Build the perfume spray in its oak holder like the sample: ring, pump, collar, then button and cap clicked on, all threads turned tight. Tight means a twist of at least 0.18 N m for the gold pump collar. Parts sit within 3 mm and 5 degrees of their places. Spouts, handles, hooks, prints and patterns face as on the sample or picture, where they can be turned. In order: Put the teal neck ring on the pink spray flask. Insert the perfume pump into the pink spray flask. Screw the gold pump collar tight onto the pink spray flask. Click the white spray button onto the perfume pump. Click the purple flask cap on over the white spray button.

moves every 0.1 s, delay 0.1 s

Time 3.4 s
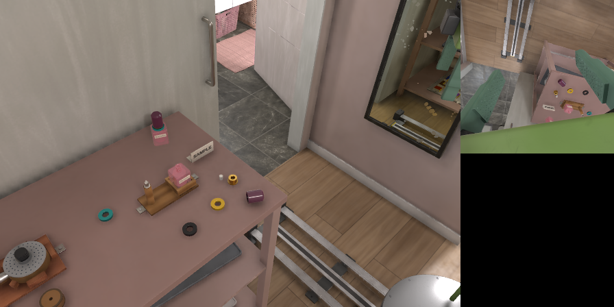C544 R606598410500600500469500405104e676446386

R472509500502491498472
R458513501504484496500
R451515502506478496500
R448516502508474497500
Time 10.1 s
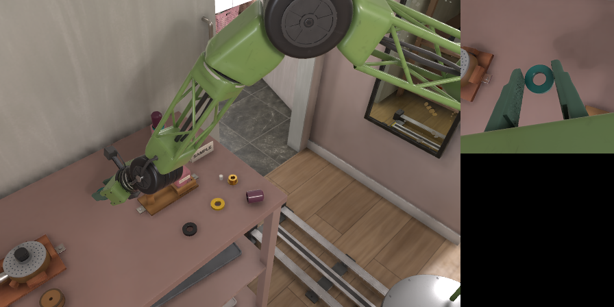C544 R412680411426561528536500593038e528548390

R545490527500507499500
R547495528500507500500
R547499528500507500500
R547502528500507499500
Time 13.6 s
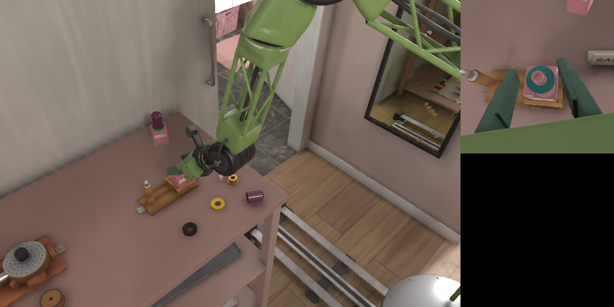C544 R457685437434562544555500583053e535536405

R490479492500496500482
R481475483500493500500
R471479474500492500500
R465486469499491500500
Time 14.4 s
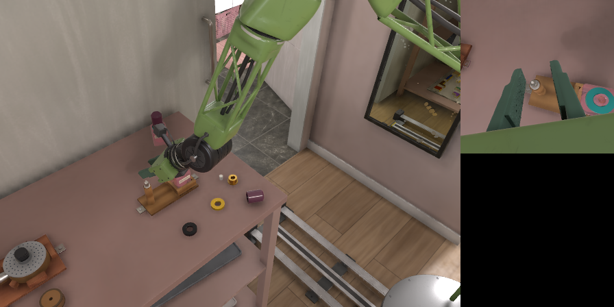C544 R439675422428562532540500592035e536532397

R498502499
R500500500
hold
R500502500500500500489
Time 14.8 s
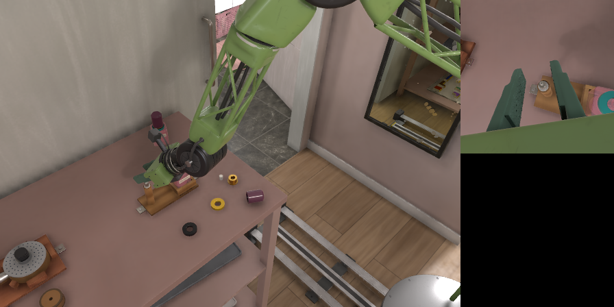C544 R436676420427562530538500592035e535534396

R500508500
R500516500
R500518500
R500515500
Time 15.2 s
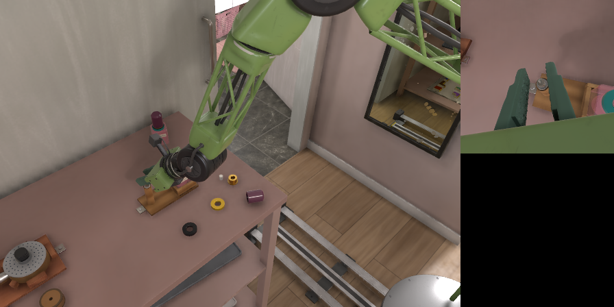C544 R436681420427562530538500592024e533537396

R500509500
hold
hold
R501499500500500500482
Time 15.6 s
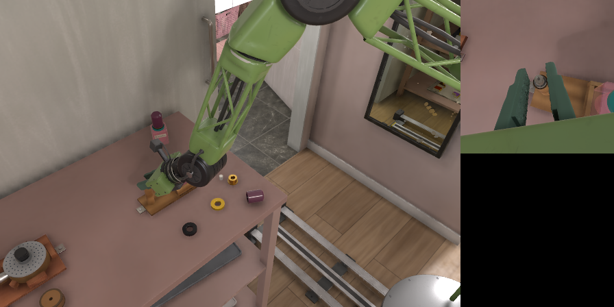C544 R436684420427562530538500592024e532540396

R500500500
hold
hold
hold
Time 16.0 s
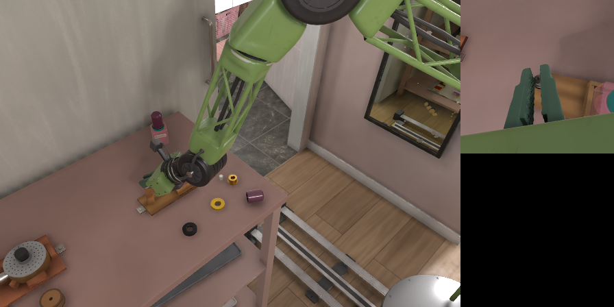C544 R436684420427562530538500592010e532540396

hold
R500500500500500500496
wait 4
R500486500
R500472500
R501461500
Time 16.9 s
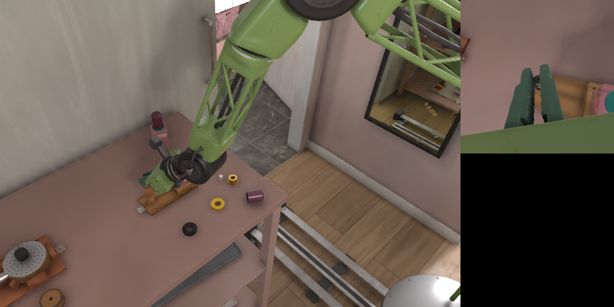C544 R436680420427562530538500592010e533538396

R503460502500501500500
R514464513500506500500
R527471526500511500500
R536485534500514500500
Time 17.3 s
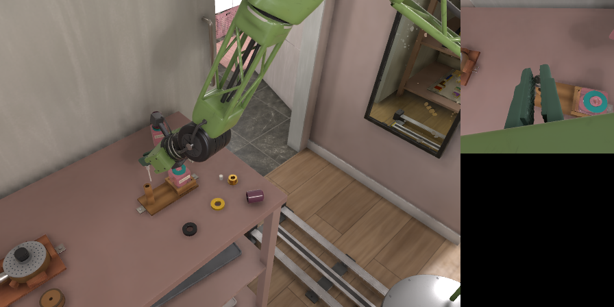C544 R441663423429562534544500590010e540525396

R538497535501515500500
R531506529501512500500
R521511519500508500500
R510509510500505500500
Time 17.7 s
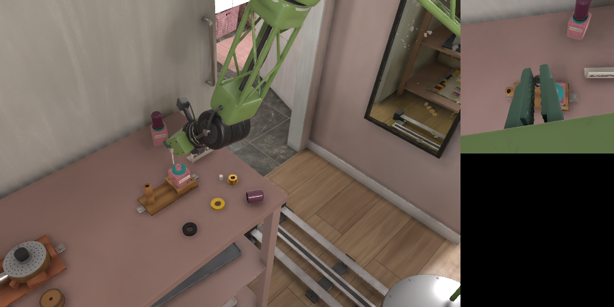C544 R455662437436561547560500580010e545519400

hold
hold
hold
R500508499
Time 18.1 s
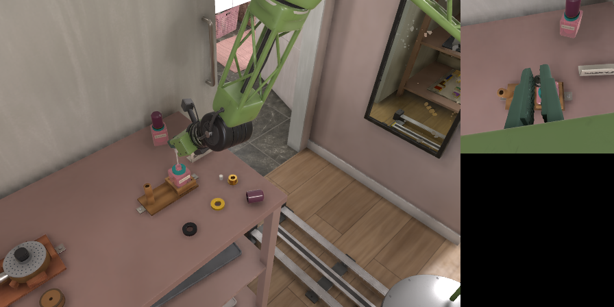C544 R457664438438561549562500578010e544520401

R500516499
R499525500
R500530501
R500528500
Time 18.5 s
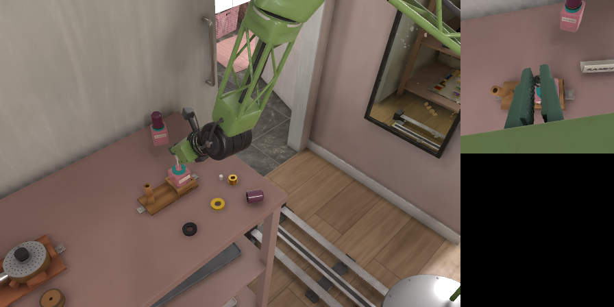C544 R457672438438561549562500578010e541525401

R500521500
R500515500
R500512500
R500507499
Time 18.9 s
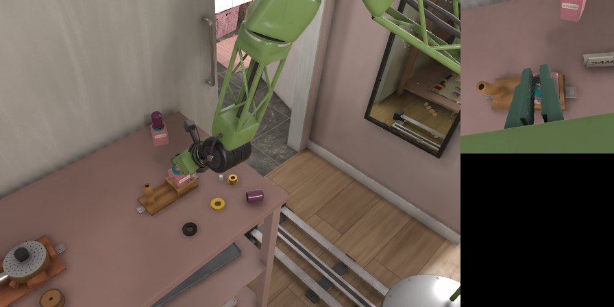C544 R457681438438561549562500578010e536533402

R501502500
hold
R500501500
R500501500500500500510
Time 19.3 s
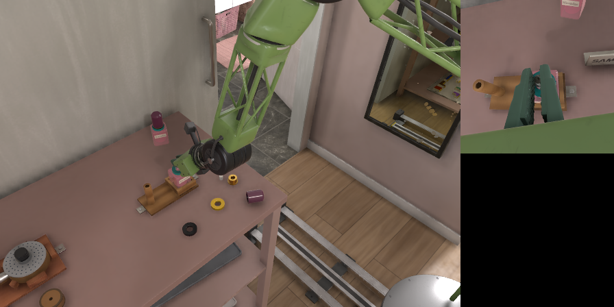C544 R457682438438561549562500578010e535535402

R500501500500500500505
hold
hold
R500499500500500500509
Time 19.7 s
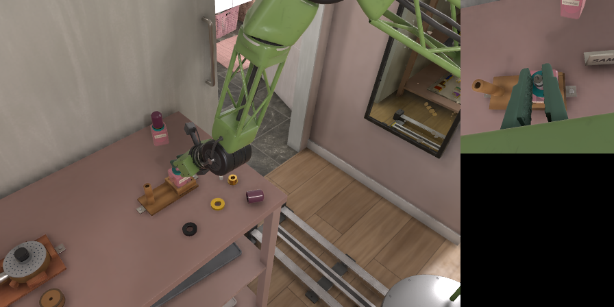C544 R457682438438561549562500578015e535535402

R500497500
R500495500
hold
hold
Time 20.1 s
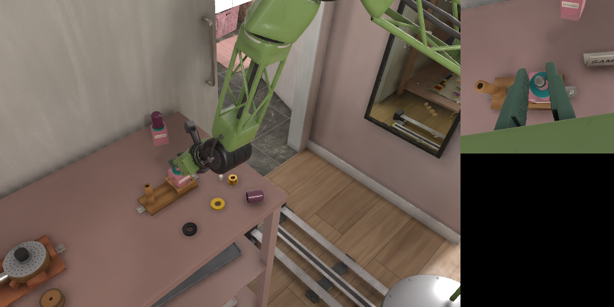C544 R457681438438561549562500578024e536534402

hold
hold
hold
R500487500
R501475501500500499500
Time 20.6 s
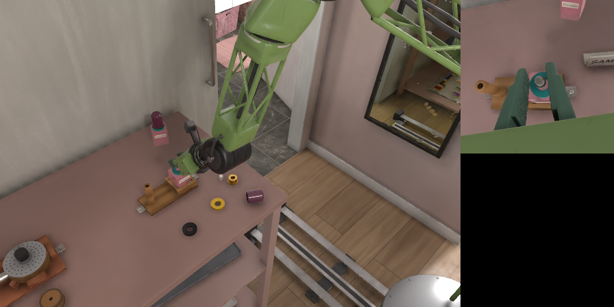C544 R457681438438561549562500578024e536534402

R511477503502503494500
R520489505503507489525
R525500504502509487500
R526504505500509486500
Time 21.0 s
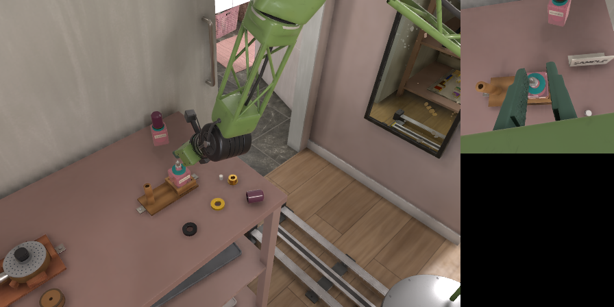C544 R463673439448566554567491574030e541525400

R525509504498509485500
R525510503496509485500
R525511502493509486500
R524511502491508487500
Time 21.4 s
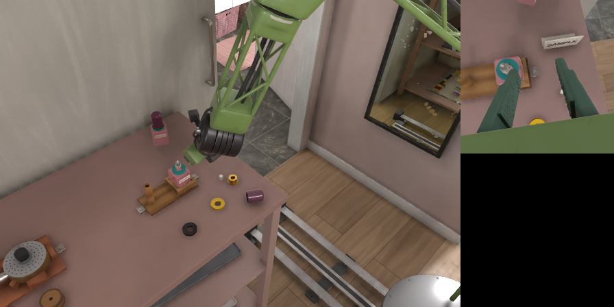C544 R474676441471577557572479566049e542523399

R523512502490507488500
R523512500488507489500
R523512499487506491500
R521513499486506493500
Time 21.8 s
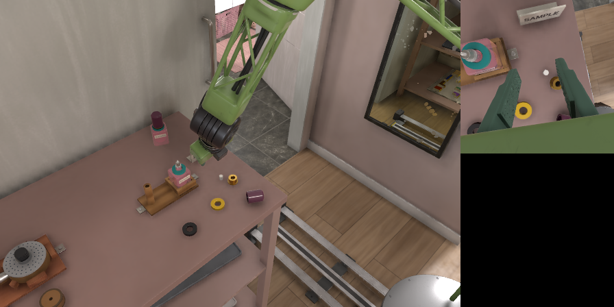C544 R484681441491589545575477561049e543523404

R520514498486506494500
R518514498486506496500
R518514498485505497500
R517515498485505498500
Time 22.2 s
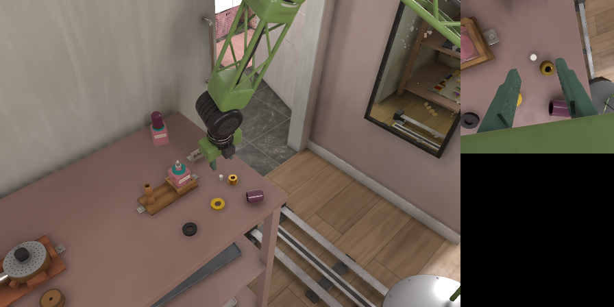C544 R493687440500597526579484559049e544523412

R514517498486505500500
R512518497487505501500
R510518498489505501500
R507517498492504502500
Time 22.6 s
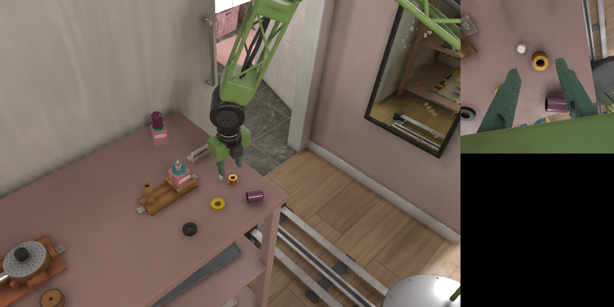C544 R498695440501600506583496555049e544526422

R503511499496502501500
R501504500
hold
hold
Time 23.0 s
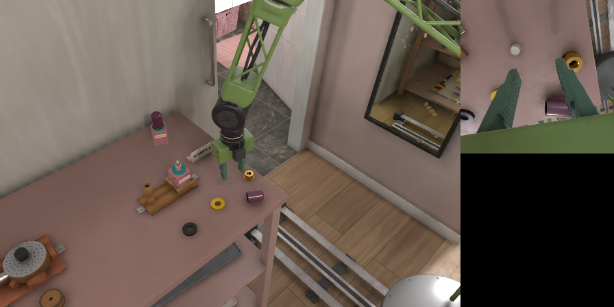C544 R500699439500600500585499553049e543529426

R508500502499500500500
R516500504
R522500507
R525501508500501500500
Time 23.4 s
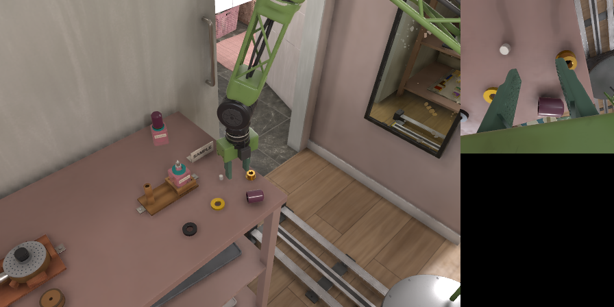C544 R504699441500600500585500553049e544528427

R522501508
R515500505
R508500502500500500500
hold
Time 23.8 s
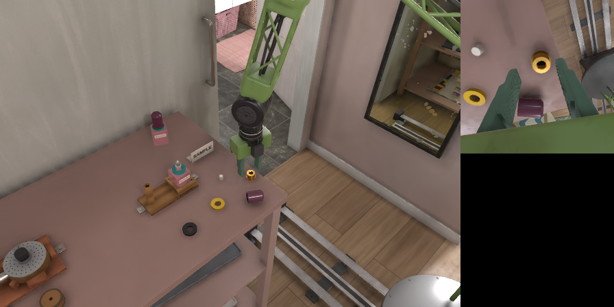C544 R513699443500600500585500552049e547526431

hold
hold
R501508501500500500489
R502515502
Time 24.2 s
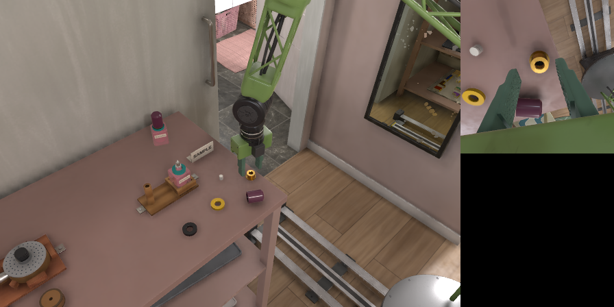C544 R513699443500600500585500552049e547526432

R501517501
R500514500
R500508500
hold
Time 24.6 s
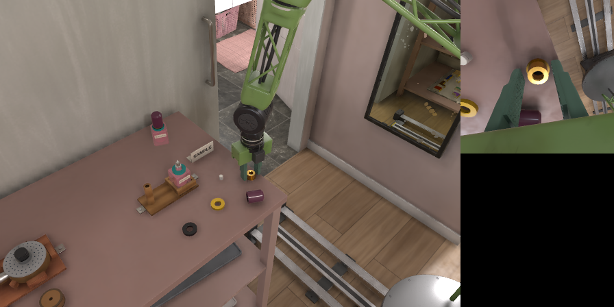C544 R513706444500600500585500552038e544532433

hold
R500500500500500500462
hold
hold
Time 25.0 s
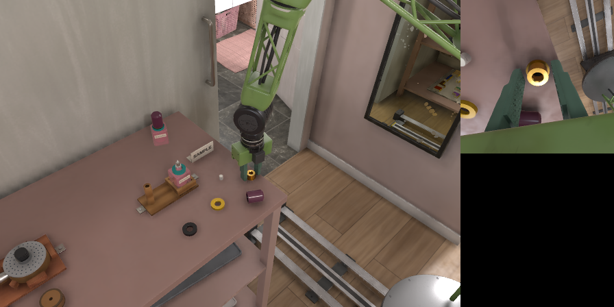C544 R513706444500600500585500552034e544532433

hold
hold
hold
hold
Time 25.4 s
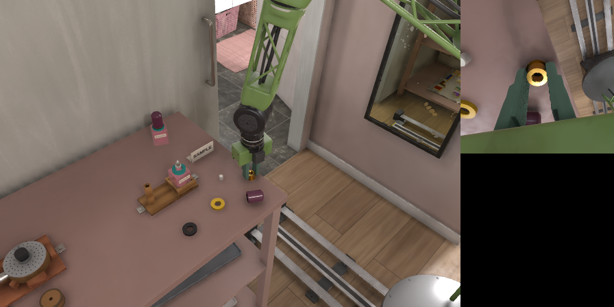C544 R513706444500600500585500552024e544532433

hold
R498488500500498500500
R493475499500496500500
R484465497500492500500
R474464495500488500500
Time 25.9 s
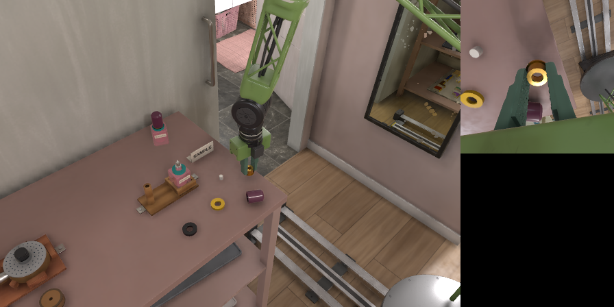C544 R511699444500600500583500556024e546528432

R466467494500486500500
R460471493500485501500
R456477493500485501500
R455480493500485500500
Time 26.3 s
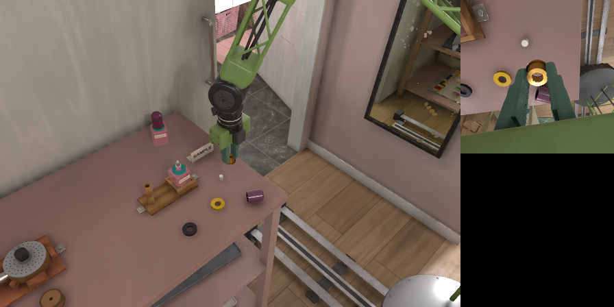C544 R495685441500600500569501573024e549521426

R454484492500486500500
R453487491500486500500
R452491492500486500500
R454495493500486500500
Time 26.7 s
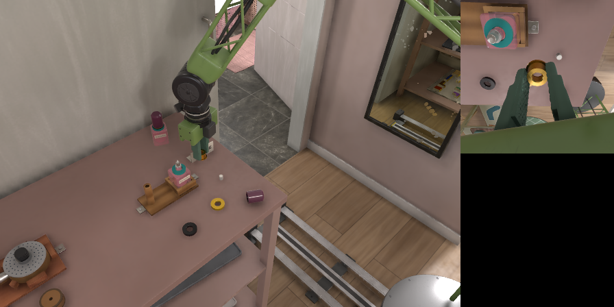C544 R475678437501600500551500586024e545524420

R464500494500490501500
R476503496500495501500
R488503498500498501500
hold
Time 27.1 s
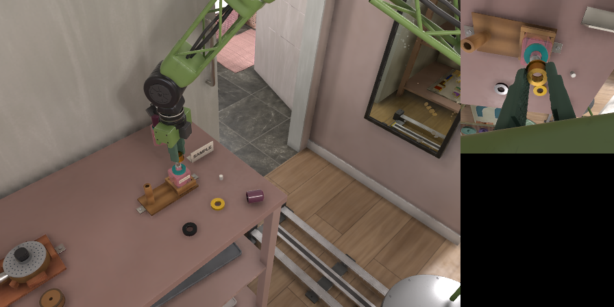C544 R461678435500600500540500592024e540532417

hold
hold
R500504500
R501507500
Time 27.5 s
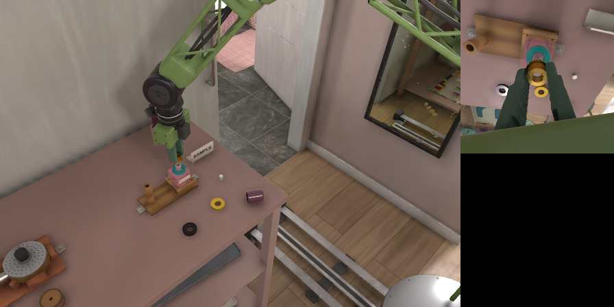C544 R461678435500600500539500592024e539532417

R501509500
R500510500
R500511500
R500511500
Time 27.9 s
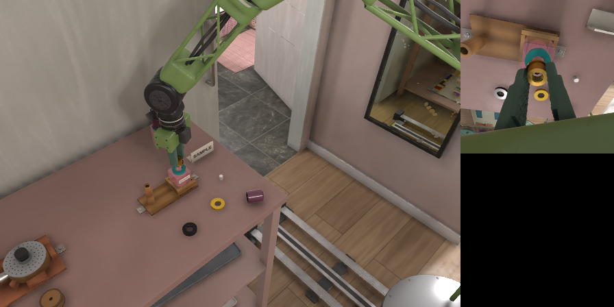C544 R461683435500600500540500592024e538534417

R500509500
R500508500
R500506500
hold
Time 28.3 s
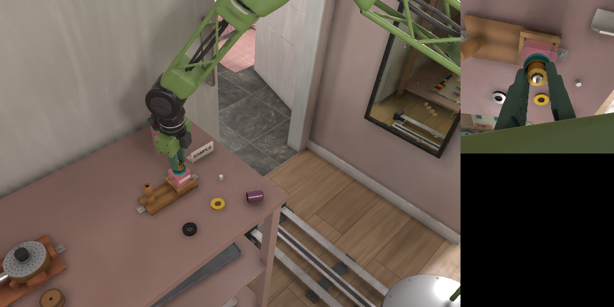C544 R461686435500600500540500592024e537537418

hold
R500502500501516500500
R500502500501533500500
R500502500500540500500
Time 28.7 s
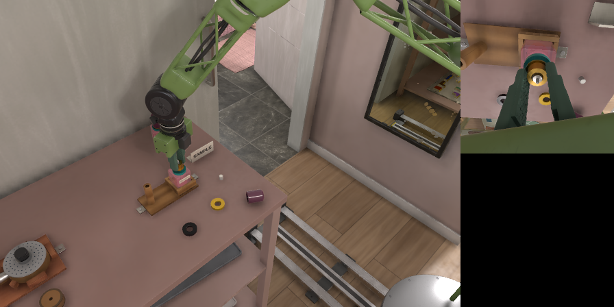C544 R461686435500600500554500584024e537537418

R500502500500541500500
R500502500501540499500
R500502500501540499500
R501502500500541500500
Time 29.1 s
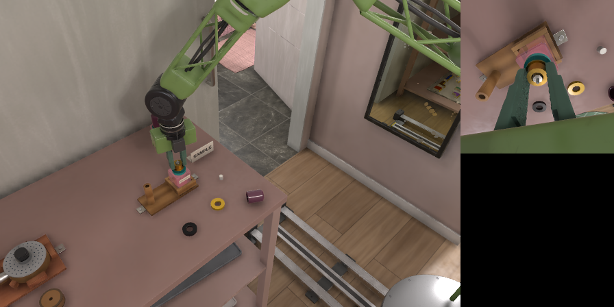C544 R461686435500600500593500538024e536538418

R501502500500541500500
R500502500500540499500
R500502499500540499500
R500502500500541499500
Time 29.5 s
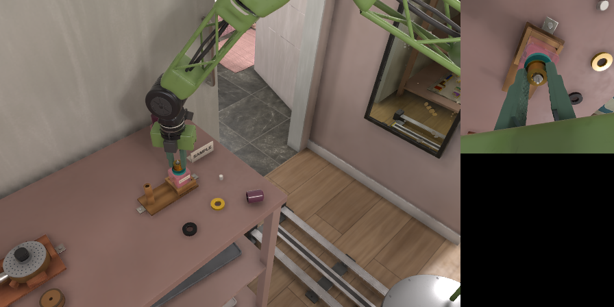C544 R461686435500600500597500478024e537537418

R500502500500541499500
R500502500500540499500
R501502500500540500500
R501502500500540500500
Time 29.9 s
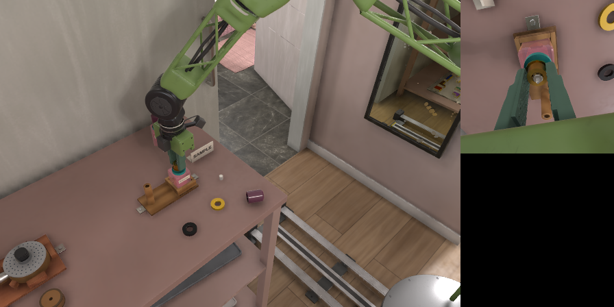C544 R461686435500600500567500426024e536538418

R500502500500541499500
R500502500500541499500
R500502500500540500500
R500502500500540500500
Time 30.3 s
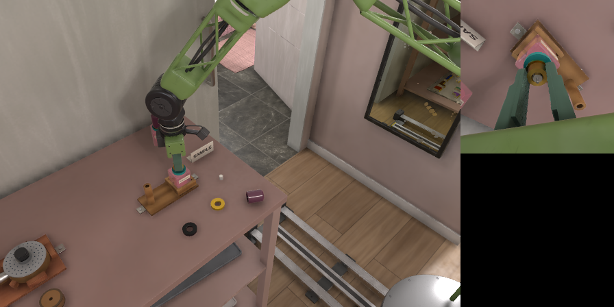C544 R461686435500600500512500401024e536537418

R500502500499540500500
R500502500499541500500
R500502500500541500500
R500502500500540500500
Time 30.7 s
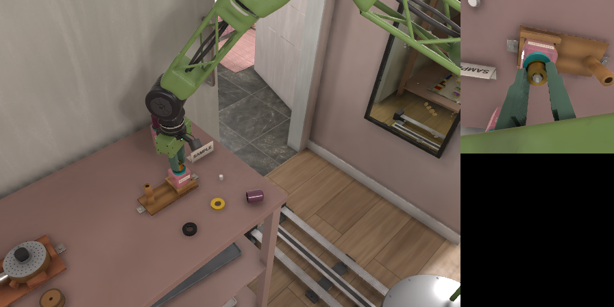C544 R461686435500600500453500412024e536538418

R500502500499540500500
R500502500499541500500
R500502500500541500500
R500502500500540500500
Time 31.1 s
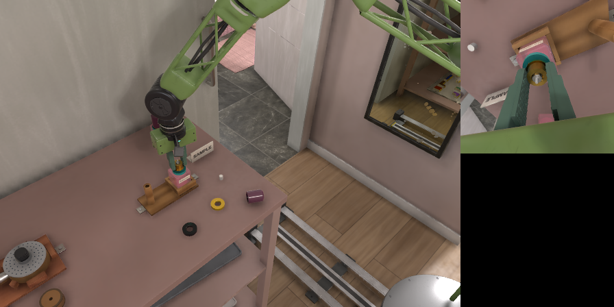C544 R461687435501600500411501455024e536538418

R500502500500540501500
R500502500500540501500
R499502500500541500500
R499502501500541500500
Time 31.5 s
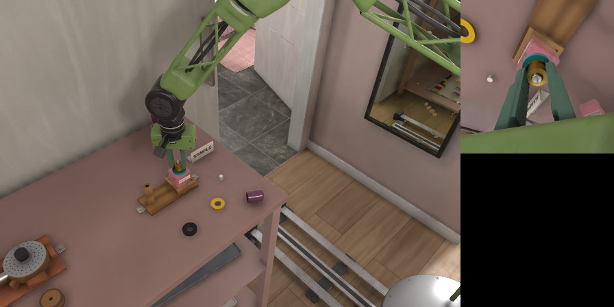C544 R461687435500600500401500514024e536538418

R500502501500540501500
R500502501500540501500
R500502500501541501500
R500502500501541500500
